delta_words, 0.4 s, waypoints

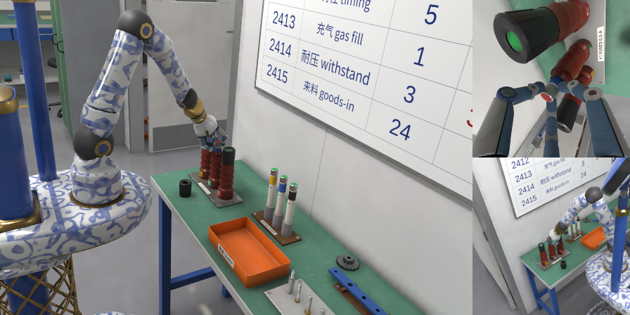R -22 636 1430, 44 81 39, -88 30 38, 24, tips 0 -21 146, 18 11 146, -15 9 146. Base. Camera 835, 3 43 90, 100 -8 0

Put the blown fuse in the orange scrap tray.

R right 1 up 21 tipaway 0 close 15t500512495i484491492m512492493 B500501500
